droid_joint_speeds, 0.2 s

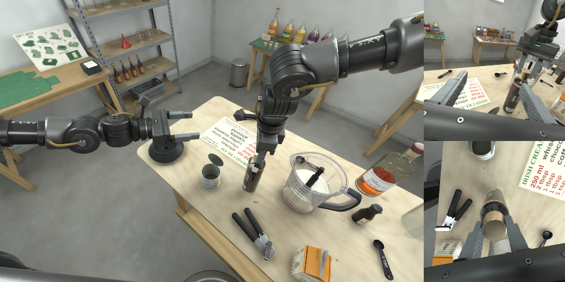R joints 113 13 -119 107 -61 15 -81, 489 -113 230, -1 0 -100, 99 -12 -1, 34. L joints 85 53 -114 116 13 5 -107, 536 104 296, 36 -92 -17, -93 -37 -1, 86. Torso joints 919. Base. Head 5 49. Camera 128 7 692, 66 6 -75, 9 -100 0

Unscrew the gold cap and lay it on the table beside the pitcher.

[0.02, 0.00, 0.01, 0.00, -0.01, 0.03, 0.00, 0.76, -0.02, -0.03, 0.00, 0.01, 0.01, -0.04, -0.02, 0.22, 0.000, 0.000, 0.000, 0.00, 0.00, 0.00]
